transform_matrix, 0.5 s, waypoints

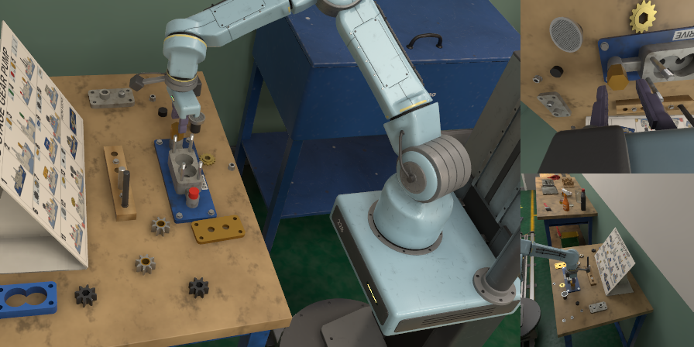R 507 -321 91, 1 0 -100, -10 99 0, 37. Camera 821 788 1071, -32 -65 -69, -94 28 17
matrix: -0.995 -0.102 0.007 0.507 -0.102 0.995 -0.003 -0.321 -0.006 -0.004 -1.000 0.091; gripper: 0.037

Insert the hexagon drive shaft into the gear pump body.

matrix: -0.977 -0.211 0.004 0.550 -0.211 0.977 -0.001 -0.269 -0.004 -0.002 -1.000 0.138; gripper: 0.022
